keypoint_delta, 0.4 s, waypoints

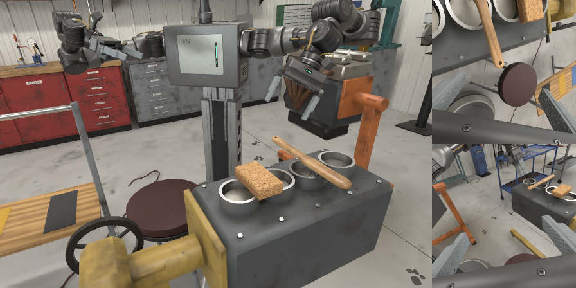R -292 114 928, 91 38 -18, -15 -10 -98, 110. L 193 245 715, -48 84 -25, -88 -47 10, 110. Camera 1319, -2 44 90, 100 4 0

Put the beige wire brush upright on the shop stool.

R500499500499501501499501501 L434514474570560453592490523
